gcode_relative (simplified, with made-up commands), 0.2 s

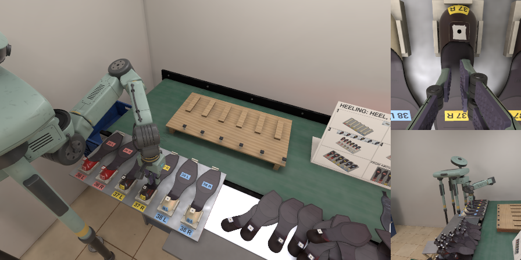R 379 -255 72, -1 0 -100, -15 99 1, 12. Base. Camera 91 -611 783, 60 38 -70, 56 -83 3

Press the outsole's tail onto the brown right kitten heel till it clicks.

G91 G1 X-0.3 Y0.6 Z-2.9 A0.0 B0.0 C0.0 S12.7
